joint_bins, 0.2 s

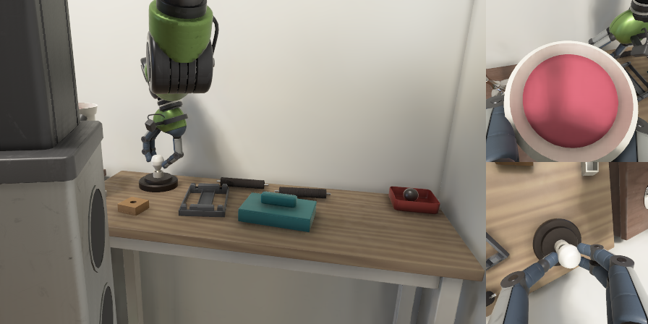R joints -7 20 71 -15 -104 -50, 590 -155 74, 20 28 -94, 54 77 35, 26, tips 0 -21 145, 12 23 146, -12 22 146. L joints -5 -2 102 58 -91 43, 526 27 173, 55 -48 -69, -65 -76 1, 81, tips 0 50 145, 12 -46 147, -12 -50 146. Torso joints 799. Base. Camera -416 -183 369, 94 -19 -29, -19 -98 2

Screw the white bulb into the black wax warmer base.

126 127 129 156 115 217 23 128 128 128 128 128 128 128 128 128 128 128 128 128 128 128 134 128 128 128 128 128 128 128 128 128 128 128 128 128
